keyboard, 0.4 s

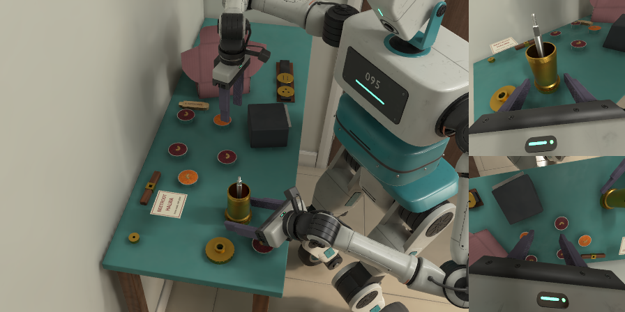R 1 875 1031, 0 100 0, -44 0 -90, 67. L 31 1000 764, -67 50 55, 64 0 77, 90. Base. Camera 1025, 1 72 70, 100 -1 0

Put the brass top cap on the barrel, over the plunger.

L> a6 f5 w5
